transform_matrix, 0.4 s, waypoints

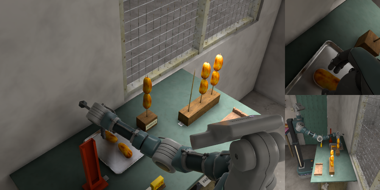R 688 -256 887, 9 14 -99, -1 -99 -14, 41, tips 15 19 124, 23 74 125, 6 75 125, -10 40 66, -21 39 60. Base. Camera 20 372 1930, 45 -59 -67, -80 -60 0
matrix: 0.996 -0.014 0.089 0.688 -0.027 -0.990 0.141 -0.256 0.086 -0.142 -0.986 0.887; gripper: 0.041; thumb: 0.015 0.019 0.124; index: 0.023 0.074 0.125; middle: 0.006 0.075 0.125; ring: -0.010 0.040 0.066; little: -0.021 0.039 0.060
base: 0.000 0.000 0.000

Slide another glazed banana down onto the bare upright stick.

matrix: 0.996 -0.014 0.090 0.688 -0.026 -0.990 0.140 -0.254 0.087 -0.142 -0.986 0.876; gripper: 0.029; thumb: 0.015 0.024 0.124; index: 0.023 0.070 0.125; middle: 0.007 0.068 0.125; little: -0.022 0.039 0.059
